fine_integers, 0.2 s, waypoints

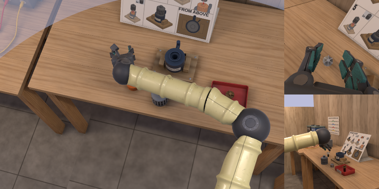R 688 438 100, 54 48 -69, 67 -74 0, 56. Camera 148 -124 1507, 28 26 -92, 52 -85 -8
68844,43830,9997,-24828,-9477,-10545,5638

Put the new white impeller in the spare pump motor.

69334,44544,7878,-24811,-9476,-10566,5639
